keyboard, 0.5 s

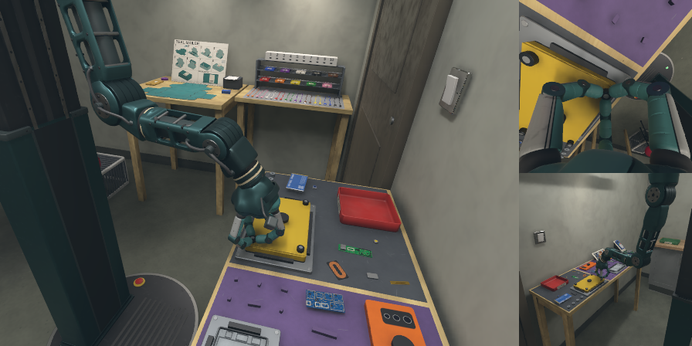R 12 432 480, 0 100 0, -98 0 21, 13, tips 0 -13 137, 13 7 137, -13 8 137. Base. Camera 1305, 3 48 88, 100 -6 0

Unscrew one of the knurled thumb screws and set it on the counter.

> q2 x13 thumb 0 5 -5 index -6 -4 -6 middle 9 -5 -7
